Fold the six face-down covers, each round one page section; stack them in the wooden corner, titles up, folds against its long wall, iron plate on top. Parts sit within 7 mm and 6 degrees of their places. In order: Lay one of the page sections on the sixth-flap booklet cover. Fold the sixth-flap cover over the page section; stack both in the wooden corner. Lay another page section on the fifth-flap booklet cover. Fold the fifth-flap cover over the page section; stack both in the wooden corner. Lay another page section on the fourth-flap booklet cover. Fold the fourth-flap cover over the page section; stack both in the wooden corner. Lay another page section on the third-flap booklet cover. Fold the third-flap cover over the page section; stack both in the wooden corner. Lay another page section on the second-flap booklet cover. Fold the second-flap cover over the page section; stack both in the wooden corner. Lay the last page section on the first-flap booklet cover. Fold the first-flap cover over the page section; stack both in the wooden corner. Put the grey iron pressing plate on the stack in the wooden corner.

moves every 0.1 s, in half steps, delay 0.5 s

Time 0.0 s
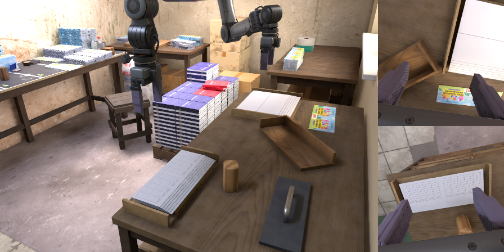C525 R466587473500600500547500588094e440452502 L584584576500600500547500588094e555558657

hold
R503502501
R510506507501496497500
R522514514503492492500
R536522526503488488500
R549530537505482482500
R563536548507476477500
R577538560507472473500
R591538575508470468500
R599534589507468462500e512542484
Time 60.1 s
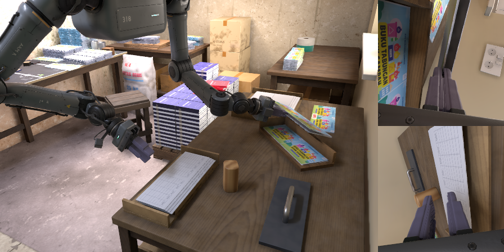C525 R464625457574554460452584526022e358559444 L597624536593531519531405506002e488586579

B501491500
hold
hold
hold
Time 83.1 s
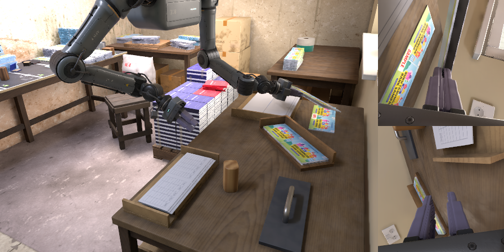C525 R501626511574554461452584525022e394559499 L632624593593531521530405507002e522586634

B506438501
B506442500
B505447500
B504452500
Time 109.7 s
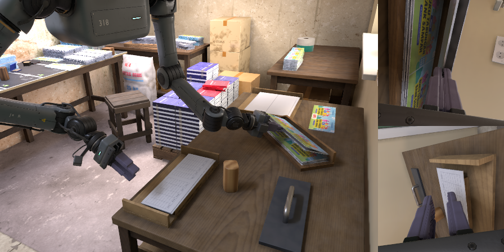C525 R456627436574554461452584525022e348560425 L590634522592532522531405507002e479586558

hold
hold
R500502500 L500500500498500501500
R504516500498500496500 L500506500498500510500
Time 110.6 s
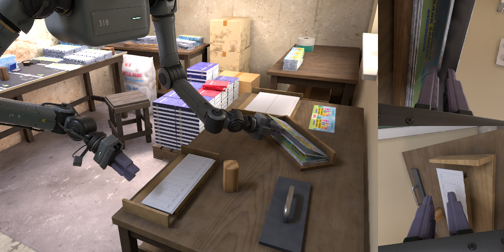C525 R456627436575554461452584525022e348560425 L591637523591534522533406507014e480586558

R532530483497500497500 L480504496496500515500
R526514484 L470500492498500505509
R511504491 L465486491
R504500498 L468466492
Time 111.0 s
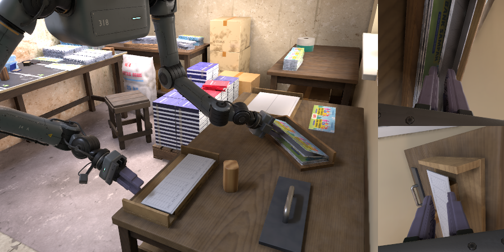C525 R459641436580545459460589521022e352566430 L592640523582554520553416512014e480586559

R503488501499500498500 L470442496501502497500
R502480499497500493500 L465428491501504497500
R499480498493500484500 L443446486500510496500
R497484499488500477500 L418472480500516491500
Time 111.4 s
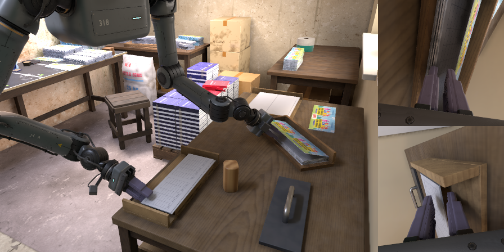C525 R466646433581542458463591519022e359571433 L587641522576562518560422514014e479586560

R495490504488500479500 L403492484501520488500
R498494505492500482478 L399502486502522486500
R501496502495500489500 L402506491501522487500
R500498500 L401506499501522487500
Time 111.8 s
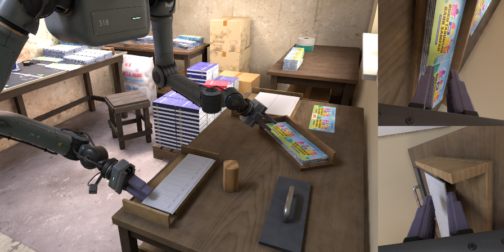C525 R466643433582538458466593518022e358571433 L579628520578561516559420512023e473586562

L399506504500522489500
R500498500 L398508508500522491500
R500488500499500498500 L399508510499524494500
R499476498498500496500 L400506507498526496500e482456572
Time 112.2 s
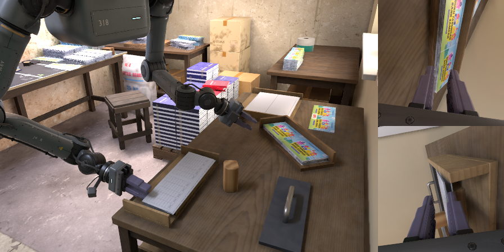C525 R466641434587522456481598511022e360573437 L558626517584553504553416502023e460583573

R498458501498500495500 L398508506500528500500e492454569
R501444502494500492500 L398508506503530503500
R508438507495498489500 L403506504502530505500
R518440516495498489500 L414506504501530508500
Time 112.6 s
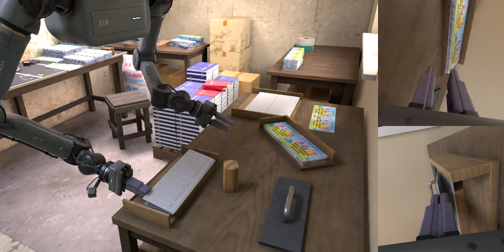C525 R466641433587521456481598510001e360574438 L535628518588547490547412494023e448575588

R540458530495496489500e520514506 L435506501502522505500
R558478546495494489500e538528520 L457504502502514504500
R565488552496494491500e544534531 L480502500501508502500
R562494555497496493500
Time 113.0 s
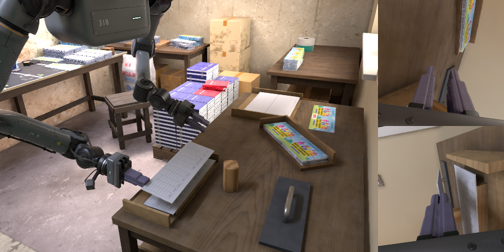C525 R466631434588516455486599507001e357571436 L512629519583548471545412483023e445565603

R554498561 L500500500
R546498567
R536502571501500502500
R529506575502502505500
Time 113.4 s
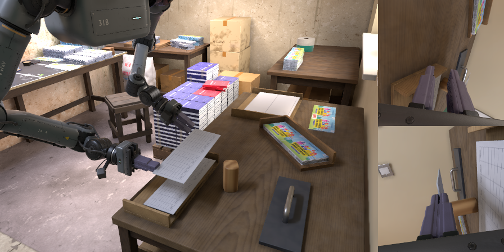C525 R475623441590507458494600503001e361574437 L499630519576552460545414475023e446558612

R522506578505504506500
R517506576506506508500
R511508568504506509500
R508508558503506507500
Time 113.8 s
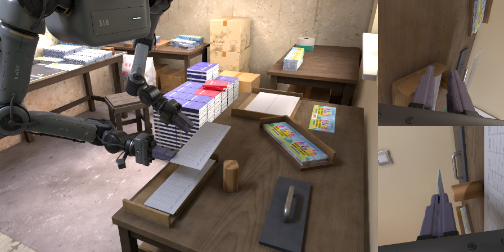C525 R486622456591505459496600502001e370580447 L499630519575552460545414475023e446558612

R505506541504504505500
R503504525503502503500
R500502511
hold
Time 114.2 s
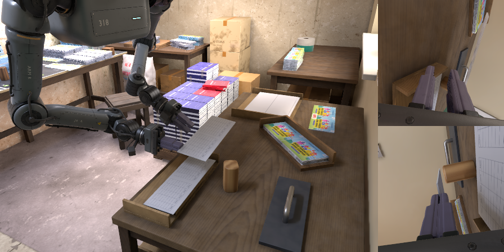C525 R491624472589511456490599505001e376583461 L499630519575552460545414475023e446558612

hold
hold
hold
hold
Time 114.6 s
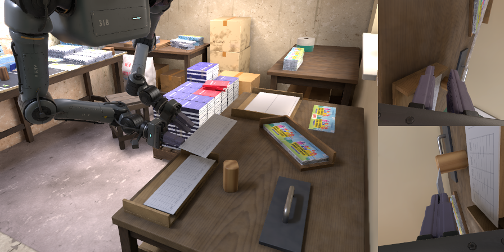C525 R492625481587515454487599508001e379583471 L499630519575552460545414475023e446558612

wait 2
B500502500
B499507500
B499514500
B498522500
L504498505 B497529500
B497535501
B496541501
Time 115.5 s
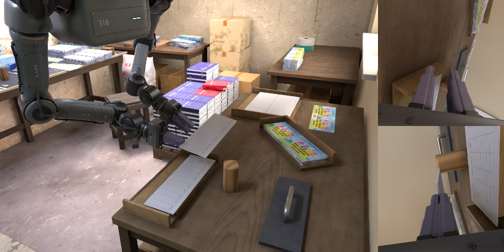C525 R492625481587515454487599508001e379583472 L499630519575552459545414475023e446558612

B496547500
L501500502 B495553500
B495557501
B495561501
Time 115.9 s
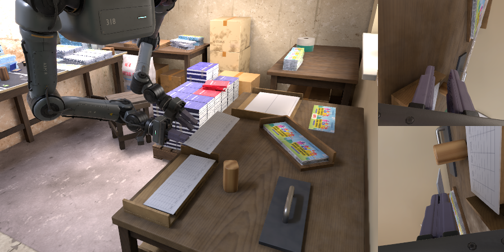C525 R497625488587515454487599508001e384583479 L504630527575552460545414475023e451558620

B494564500
B494567500
B494569501
B494570501
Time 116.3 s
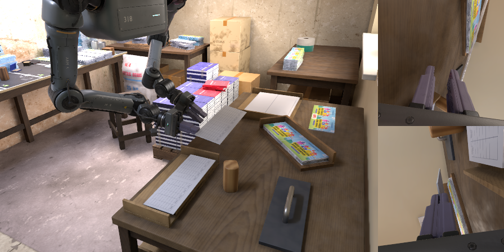C525 R508625506587515454487599508001e395583497 L515630545576552460545414475023e462558638

B494570500
B494569500
B493568501
B493566501
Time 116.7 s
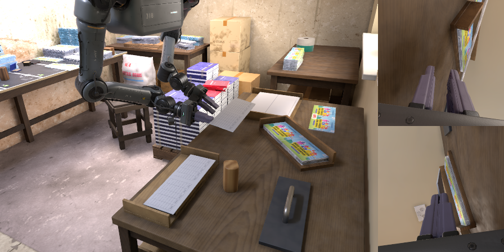C525 R521625527587515454487599508001e410583521 L528630566576552460545414475023e477558662

B494563501
B495559500
B495556500
B496551501
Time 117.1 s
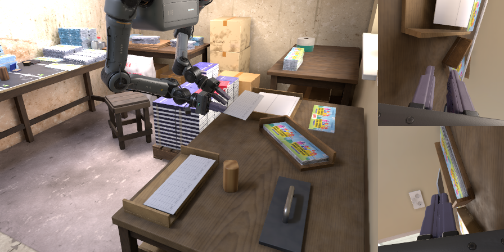C525 R540625557588515454487599508001e426583547 L547630596576552460545414475023e493558688

B496545501
B496539500
B497533500
B498527500
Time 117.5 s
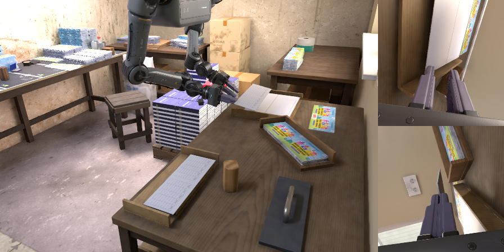C525 R555625582588515454487599508001e441583571 L562630620576552460545414475023e508558713

B498520500
B499512500
hold
hold
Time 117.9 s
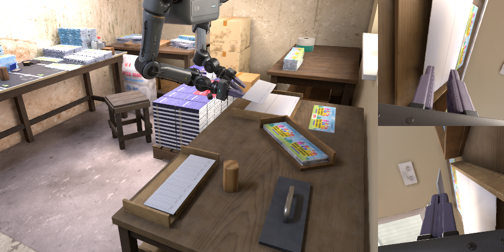C525 R566625599588515454487599508001e452583589 L572630638576552460545414475023e518558730

hold
hold
R501500502500500500500
hold
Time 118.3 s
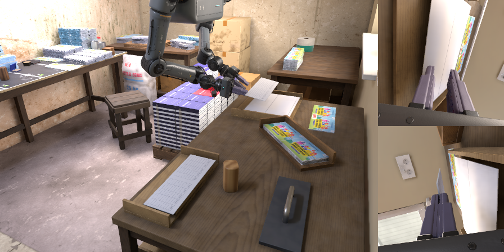C525 R571625608588515454487599508001e457583597 L577630646576552460545414475023e523558738

hold
R500516500501500502500
R501532502502500505500
R501544502504500509500
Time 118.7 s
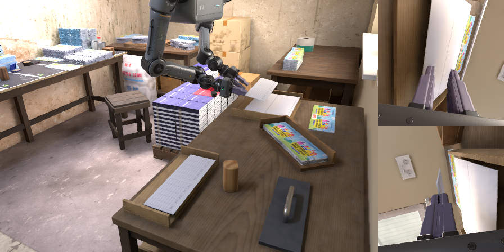C525 R570625607588515454487599508001e457583597 L577630646576552460545414475023e523558738

R500550500504502509500
R500546500505502506500
R501536502503500507512
R500518500
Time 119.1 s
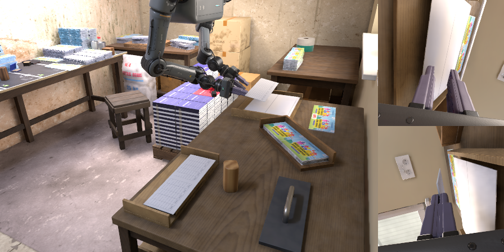C525 R570626607588516454486599508001e458583597 L577630646576552460545414475023e523558738

R499506498
hold
hold
hold
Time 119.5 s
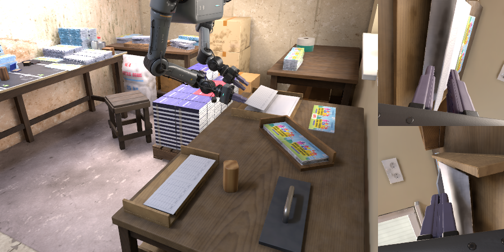C525 R570636607586522454480597511001e460583600 L577630646576552460545414475023e523558738

hold
hold
R500500500503500503500
R500504500509500516500
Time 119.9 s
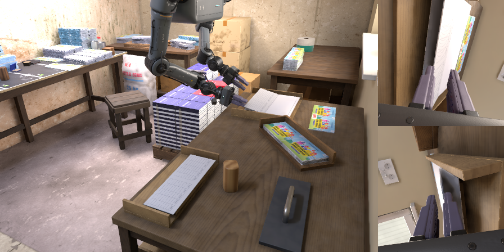C525 R570639607586524454478597511013e461583600 L577630646576552460545414475023e523558738

R500510500516500530500 L502502499
R500512500517500534500 L505516496498500496500
R499510503518500531500 L512532492495500494500
R485506507511500519500 L521552488494500492500
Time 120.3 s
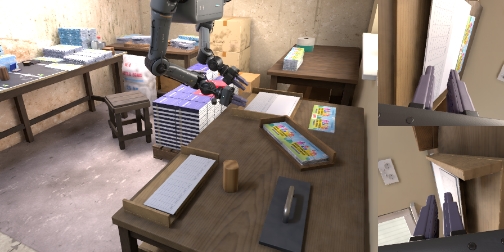C525 R570639607586525455478597512013e461583600 L577630646576552460545414475023e523558738

R473498508503498507487 L527564486493500490500
R462484493502490504500 L531554482494500492500
R457472473502482504500 L534538478496500495500
R462464454501474502500 L534522478
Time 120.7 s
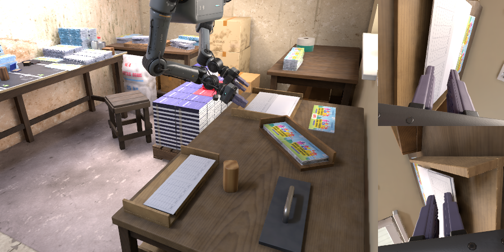C525 R570641607578547459458588522013e458582599 L578632645577550460544413476023e524559737

R476460447500468500500 L527510486
R494462448499466498500 L515502493
R510470449501466497500 L505498498
R523476453500466496500 L502488499499500498500
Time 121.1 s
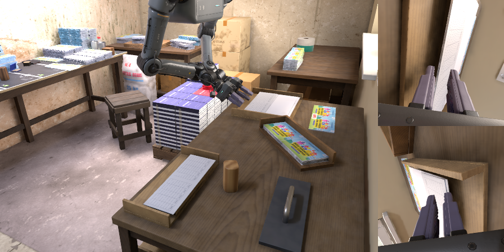C525 R564639607576554465451584523013e452581596 L584644642580543457538409480023e526566730

R531482456500464496500e515468386 L500478500497500493500
R537488461500464496500e527470394 L500470500493500484500
R544492465500464496500e535474412 L500466500488500479500
R550498469503464497500 L500468500488500479500
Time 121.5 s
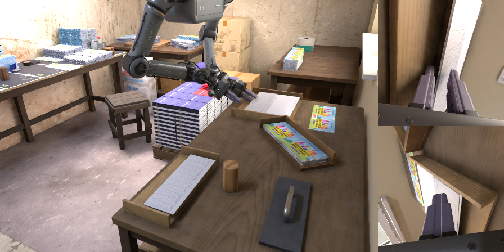C525 R560631596582555484447584511000e441577572 L589646639580542457537409481023e528570727

R556502473503466497500 L498476501490500483478
R560504473502466495500 L500488500495500489500
R559504476503464497500 L501496502
R558504474501464497500 L501498502499500498500
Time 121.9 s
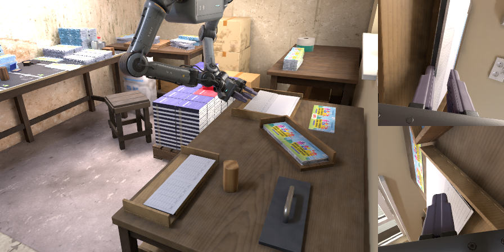C525 R567627586585552506448586496000e444570548 L589641639583533456530406484023e528569727

R558504474501464497500 L500496500
R557504476503464497500 L500484500498500496500
R555502475503466497500 L501464502494500492500
R543502479501474497500 L497442503492500486500
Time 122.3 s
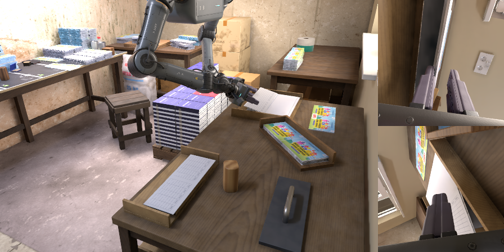C525 R579628580582549529454587484000e454567534 L589637639586522454519402490023e526570726

R532502488499482498500 L495428502491500484500
R522508510500490500500 L495438502493500485500
R523510531500496500500 L496456502495500489500
R529514555 L501478502497500493500
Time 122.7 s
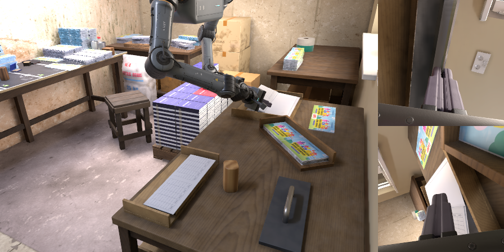C525 R592628575573546551462589474000e471565527 L589634639587519454517402491002e526569726

R534514566 L500496500
R524494553495500504500 L502514499501500502500
R506472532491500509500 L502530499502500505500
R481472522490502511500 L501548497504500509500
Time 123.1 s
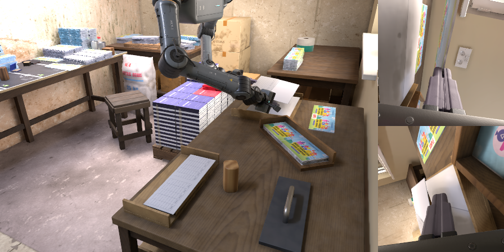C525 R599629574566545560466589470000e484564526 L588621640588508453507400497002e526566730

R459484525489502514500 L501560497506500513500
R448500536488500516500 L500566500508502514500
R453514543486500517500 L500564500508502512500
R464532551482500519500 L502548499506500508500
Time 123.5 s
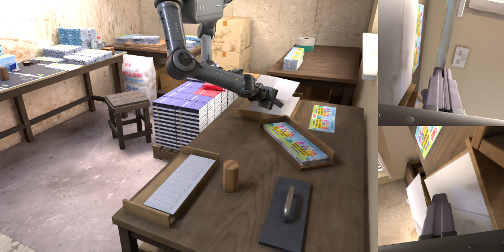C525 R605629586565548559465588468000e491568531 L588621640588507453506400497002e525566730

R475544557481500522500 L500534500503500507500
R504546544481500522500 L501518502502500505500
R533546525484500518500
R531542510490500511500
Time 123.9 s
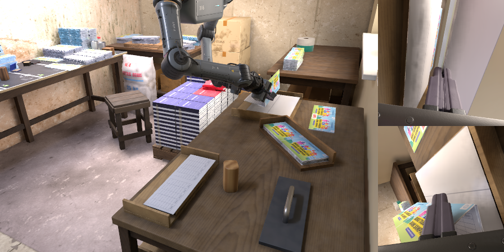C525 R596627593560560553455580460000e487566529 L589634640587517453515401492002e526569726

R510540502
R489542500
R485538500
R484534498
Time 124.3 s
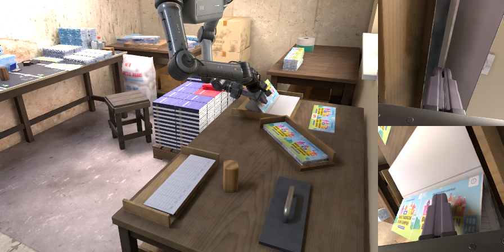C525 R594637603549575544444566450000e493570534 L589640640586522454519402490002e526571724

hold
R483532501
hold
hold
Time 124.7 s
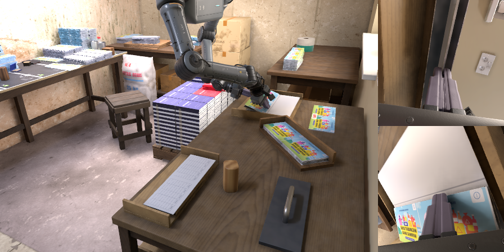C525 R597643604548577542442564449000e499571539 L589640640586522454519402490002e526571724

hold
hold
hold
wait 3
R485528500
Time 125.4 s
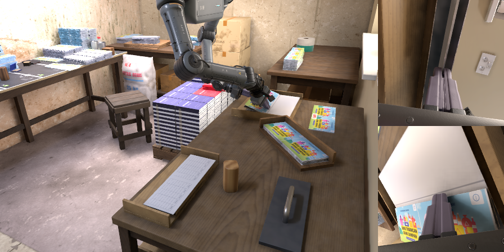C525 R597644604549576543443565450000e498571539 L589641640586522454519402490002e526571724

R491512500
R497494499
R498480501
R498472501
R502480499
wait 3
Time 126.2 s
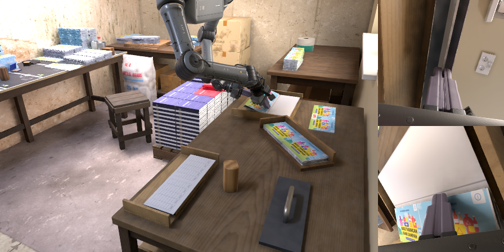C525 R597642604547578542442563449000e499571538 L589640640586522454519402490002e526571724

hold
R500500500
L499502498
hold
hold
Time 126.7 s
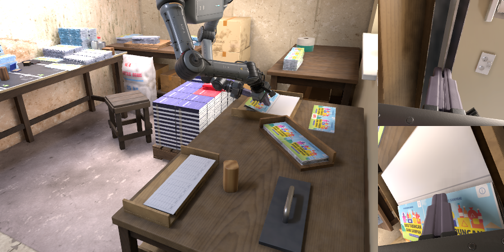C525 R597639604547578541442562448000e499570537 L589640640586522454519402490002e526571724

hold
R494484496500500500522
R486468489 L500498500
R477452478502502499500 L499482498
R468442473504504494500 L502464499
R450452466511508484500 L510446502499496498500
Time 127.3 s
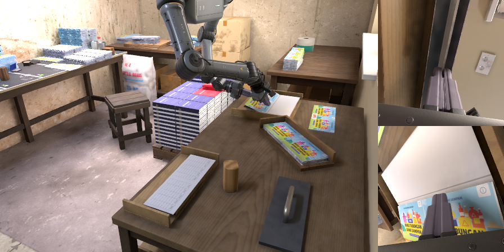C525 R597639604547578541442562448000e499570537 L589640639586522454519402490002e526571723

R435470459519514474500 L523434503500492500500
R427486454523520468500 L554450504501482502500
R426494452522526466500 L588472506502474504500
R426498448517534470500 L605486505501470506500
